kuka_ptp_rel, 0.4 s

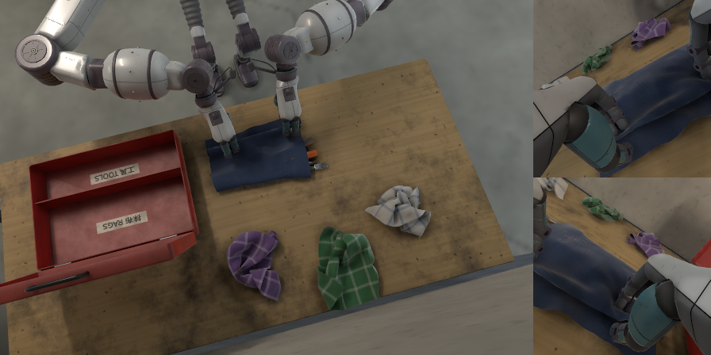R joints 120 48 -90 119 -138 73 -101, 760 -110 824, 11 4 -99, 99 0 11, 25, tips 22 35 153, 30 80 155, 6 80 154. L joints 102 43 -69 119 37 -83 70, 753 81 821, 11 -6 -99, -99 1 -11, 23, tips 23 -39 152, 30 -84 154, 6 -82 155. Torso joints 281. Base. Camera 1272 -104 2020, -29 6 -96, 30 95 -4

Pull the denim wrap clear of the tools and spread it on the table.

R: PTP_REL {A1 -0.24, A2 -0.07, A3 -0.08, A4 -0.37, A5 -0.25, A6 -0.34, A7 -0.08}
R: GRIP(0.0)
R: SET_thumb({thumb_x 2.9, thumb_y 30.0, thumb_z -9.1})
R: SET_index({index_x -0.5, index_y -20.4, index_z -6.7})
R: SET_middle({middle_x 0.0, middle_y -10.4, middle_z -3.2})
L: PTP_REL {A1 0.11, A2 -0.18, A3 0.08, A4 -0.26, A5 0.08, A6 -0.03, A7 -0.15}
L: GRIP(0.0)
L: SET_thumb({thumb_x 2.2, thumb_y -29.8, thumb_z -8.7})
L: SET_index({index_x 0.0, index_y 19.3, index_z -5.6})
L: SET_middle({middle_x 0.0, middle_y 10.7, middle_z -4.0})
